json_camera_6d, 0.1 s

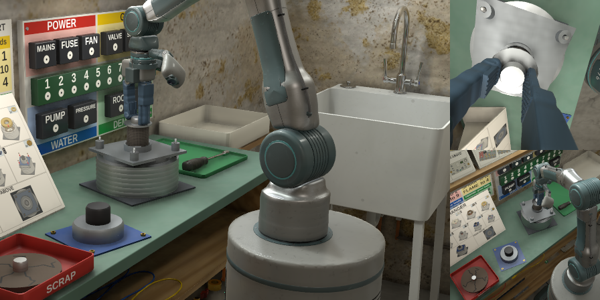R -210 -78 1882, -4 96 27, 73 22 -65, 35. Base. Camera 632, 4 -96 -27
{"arm": {"position": [-0.210, -0.078, 1.882], "rotation": [0.687, -0.170, 0.706, 0.725, 0.216, -0.654], "gripper": 0.035}, "base": [0.000, 0.000, 0.000]}

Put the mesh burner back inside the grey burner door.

{"arm": {"position": [-0.210, -0.068, 1.884], "rotation": [0.687, -0.170, 0.706, 0.725, 0.217, -0.654], "gripper": 0.000}, "base": [0.000, 0.000, 0.000]}
